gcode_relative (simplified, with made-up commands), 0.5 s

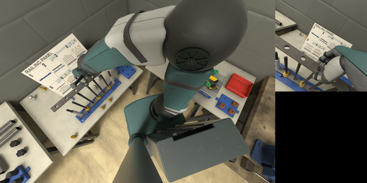R 321 380 297, -16 17 -97, 83 56 -4, 24, tips 16 27 124, 24 66 125, 7 67 125. Base. Camera -6 158 814, 35 -10 -93, -28 -96 0

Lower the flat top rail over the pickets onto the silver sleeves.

G91 G1 X0.6 Y5.7 Z-9.1 A0.8 B-0.4 C-0.1 S10.0
M100 (thumb) 1.7 0.7 0.1
